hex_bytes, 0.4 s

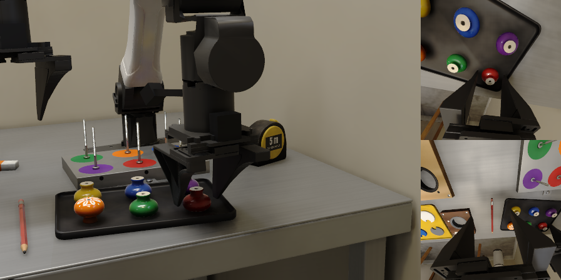R -262 129 721, 3 100 -4, 87 0 49, 75. L -23 222 668, 1 100 0, 90 -1 44, 50. Camera 247, -1 23 97, 100 2 0

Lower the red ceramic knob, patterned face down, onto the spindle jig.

8008008008008008000007FA7FA8348057F0800556
